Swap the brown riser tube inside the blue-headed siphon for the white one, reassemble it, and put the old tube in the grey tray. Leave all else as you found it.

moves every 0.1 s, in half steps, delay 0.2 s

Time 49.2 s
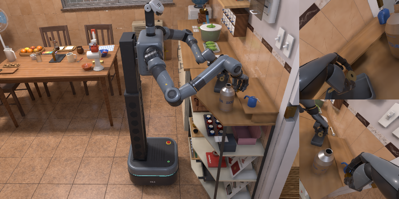C534 R613700557500600500579500561013t517534622i525562624m506564624r486559621e516690529 L616734650507600505401506516014t516475623i525433625m506455563r486457556e557678737

hold
hold
hold
L498500500
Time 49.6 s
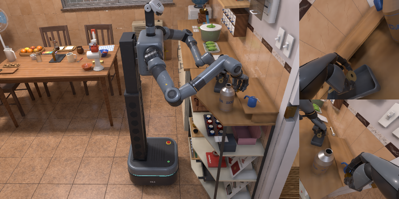C534 R613700557500600500579500561013t517534622i525562624m506564624r486559621e517690529 L616740655508599514402505519014t516475623i525433625m506455563r486457556e557678738

hold
L500504500
L500516498500500498500
L500532498
L500546498498498499500
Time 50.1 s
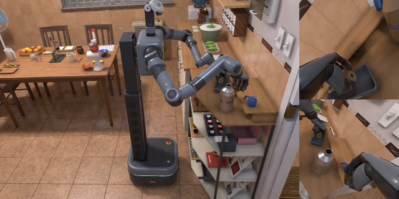C534 R613700557500600500579500561013t517534622i525562624m506564624r486559621e517690529 L616740655508599514402505519014t516475623i525433625m506455563r486457556e557679738

L500546498t506477493i498523492
L498534499t501496499i500504499
L500518500t500501500i500499500
Lt500502500i500499500
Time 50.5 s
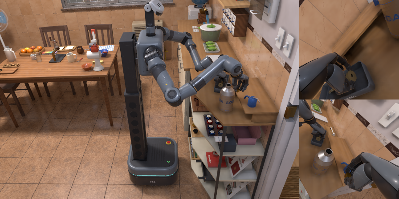C534 R613700557500600500579500561013t517534622i525562624m506564624r486559621e517690529 L616749654509599513402506518014t516475623i525433625m506455563r486457556e556683736

Li500499500
Lt500501500
hold
hold
L500490500
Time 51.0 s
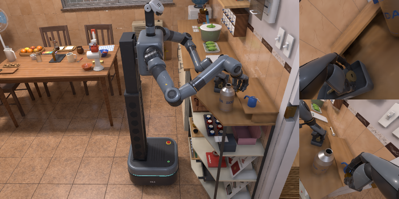C534 R613700557500600500579500561013t517534622i525562624m506564624r486559621e517690529 L616751654509599513402507518019t516478623i526430625m506455563r486457556e556685736

L499478502t500504500i500497500m500501505r500502504e503484505
L498462509t501508500i501492500m500500506r500501505e503474512
L501452520502498500500m500499507r500500507
L507452544504494499500m500500506r500501506
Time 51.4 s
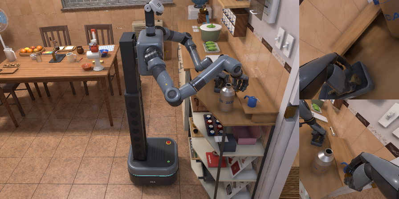C534 R613700557500600500579500561013t517534622i525562624m506564624r486559621e517690529 L616749654509599513402507518019t516479623i526430625m506455564r486458557e556683736

L516460566504490499500m500501505r500501505
L535472574506486499500m500501504r500501504
L553486572506484501500e496476516
L573496560506486501500e508482498
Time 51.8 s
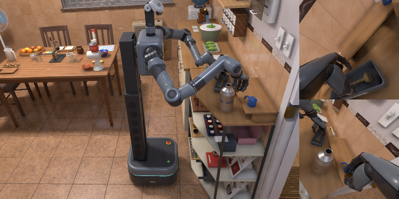C534 R613700557500600500579500561013t517534622i525562624m506564624r486559621e516690529 L618739663509598515401507514030t517486623i526422625m506456572r487459564e554677742

L584502549508486498500m500500501e517492484
L592508539508486498500e523500470
L593512533506488499500
L596514530506488499500t500499500
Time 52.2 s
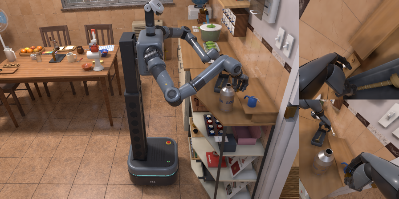C534 R613700557500600500579500561013t517534622i525562624m506564624r486559621e516690529 L630737676508598520400507504030t516486623i526422625m506456574r487459567e555674743

L595514528505488497500
L589512528505488497500
L578510526505488497500
L559506521503492497500e521502452
